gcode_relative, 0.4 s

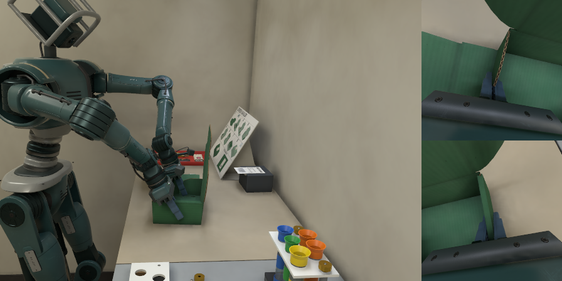R 490 -148 885, 53 3 -85, 7 -100 0, 10. L 479 80 868, 41 3 -91, 6 -100 0, 3. Base. Camera 617 -1209 1403, -3 97 -24, 100 5 5

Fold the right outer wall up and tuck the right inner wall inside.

T1 G91 G1 X0.2 Y0.5 Z-12.0 A0.0 B0.0 C0.0 S8.2
T2 G91 G1 X0.0 Y0.0 Z0.0 A0.0 B0.0 C0.0 S0.0
